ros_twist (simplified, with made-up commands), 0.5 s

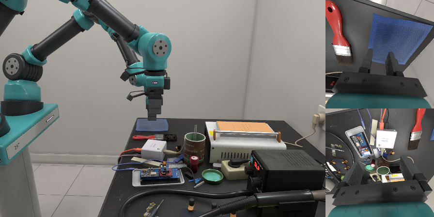R 666 -208 210, 0 0 -100, 0 100 0, 94. L 646 78 65, -1 0 -100, 0 100 0, 34. Camera 681 -981 460, 1 95 -32, 100 -1 1

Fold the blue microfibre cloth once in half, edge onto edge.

right_twist: {linear: {x: 0.000, y: 0.000, z: 0.000}, angular: {x: 0.00, y: 0.00, z: 0.00}}
right_gripper: {position: 0.094}
left_twist: {linear: {x: -0.005, y: -0.036, z: -0.044}, angular: {x: 0.00, y: 0.00, z: 0.00}}
left_gripper: {position: 0.034}
